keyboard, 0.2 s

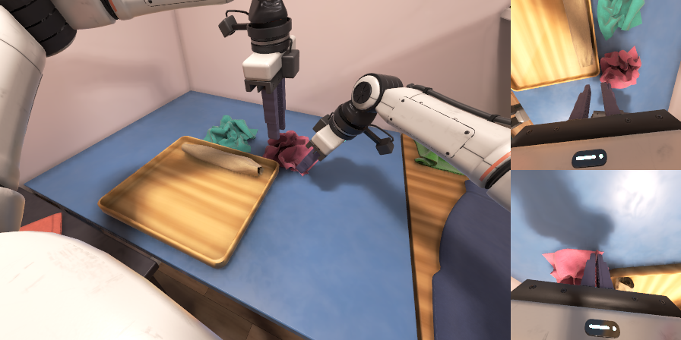R 131 380 436, -30 91 30, -70 0 -71, 4. L 48 247 412, 13 99 9, 42 -13 90, 25. Base. Head 32 42. Camera 397, 0 67 74, 100 0 0

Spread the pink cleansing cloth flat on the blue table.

R> x1
